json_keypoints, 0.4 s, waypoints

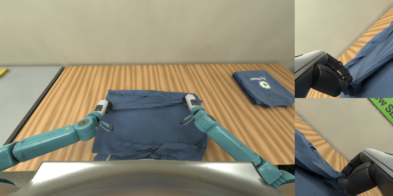R 473 -235 51, 49 1 -87, 87 1 49, 0, tips 15 44 121, 18 58 125, 4 56 124. L 428 235 51, 41 1 -91, -91 -1 -41, 0, tips 13 -46 121, 25 -51 124, 3 -56 125. Base. Head 0 55. Camera 129 0 585, 57 0 -82, 0 -100 0
{"right": {"points": [414.8, -236.7, 155.8, 464.4, -235.2, 46.1, 481.9, -234.9, 55.8], "thumb": [15.3, 43.9, 121.3], "index": [17.8, 58.3, 124.7], "middle": [3.6, 55.8, 124.4]}, "left": {"points": [379.2, 234.1, 160.1, 419.1, 234.9, 46.5, 437.4, 235.0, 54.7], "thumb": [13.3, -46.1, 121.2], "index": [24.8, -51.0, 123.7], "middle": [3.4, -56.0, 124.9]}, "base": [0.0, 0.0, 0.000], "head": [0.001, 0.961]}

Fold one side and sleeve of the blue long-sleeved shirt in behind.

{"right": {"points": [403.0, -236.6, 151.6, 445.6, -235.5, 38.9, 463.7, -235.1, 47.5], "thumb": [18.5, 65.3, 110.6], "index": [19.6, 38.6, 116.5], "middle": [4.4, 47.3, 120.0]}, "left": {"points": [358.9, 232.7, 161.8, 385.6, 231.5, 44.4, 404.6, 230.6, 50.5], "thumb": [18.5, -67.9, 110.0], "index": [19.5, -37.4, 116.5], "middle": [4.5, -45.0, 119.7]}, "base": [-0.1, -0.2, 0.000], "head": [-0.001, 0.961]}
